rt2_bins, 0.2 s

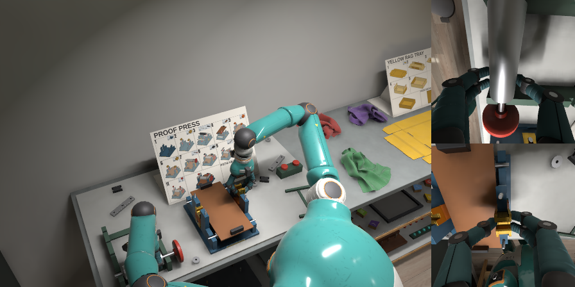R 386 -202 143, 3 3 -100, -58 -81 -4, 19, tips 0 -18 144, 12 18 146, -12 17 146. L 536 158 61, -1 0 -100, 81 -59 -1, 38, tips 0 28 145, 12 -28 146, -12 -28 146. Base. Camera -9 739 1177, 36 -69 -63, -89 -46 0

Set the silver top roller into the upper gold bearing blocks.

0 128 129 114 119 135 126 247 128 126 130 128 130 129 128 130 130 128 128 132 128 128 128 207 128 128 128 128 128 128 128 128 128 128 128 128
